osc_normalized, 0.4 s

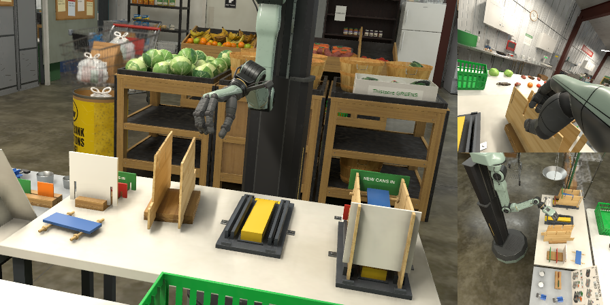R 602 86 244, 47 14 -87, 81 -45 36, 27, tips 20 33 148, 27 79 150, 5 79 150, -16 80 146. Base. Camera 1909 780 624, -86 -42 -29, -46 88 7

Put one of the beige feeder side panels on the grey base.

[0.109, -0.183, 0.060, 0.237, 0.062, -0.385, 0.53, 0.000, 0.000, 0.000, 0.000, 0.000, 0.000, 0.000, 0.000, 0.000, 0.000, 0.000, 0.000, 0.000, 0.000, 0.000]
